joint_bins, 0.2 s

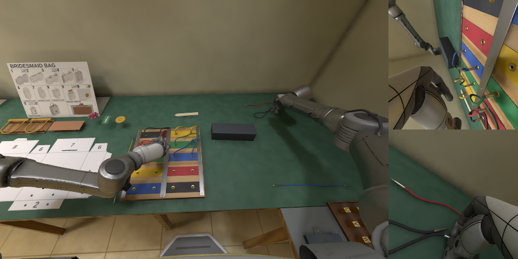R joints 56 52 -71 49 67 -31 32, 813 -529 8, 4 -1 -100, 98 -17 4, 0, tips 18 43 122, 19 60 123, 7 47 74, -11 44 66. L joints 51 64 -101 132 -37 -56 35, 516 145 107, 86 15 -48, -17 99 1, 20, tips 16 -26 122, 17 -76 123, 7 -47 80, -11 -44 71. Torso joints 732. Base. Head -2 49. Camera 134 -4 628, 66 -3 -75, -4 -100 0

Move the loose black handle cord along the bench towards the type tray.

128 143 131 154 116 118 146 0 128 128 128 128 127 128 128 128 127 128 128 128 128 128 128 128 128 128 128 49 128 128 128 128 128 128 128 128 128 128 128 128 128 128 128 128 128 128
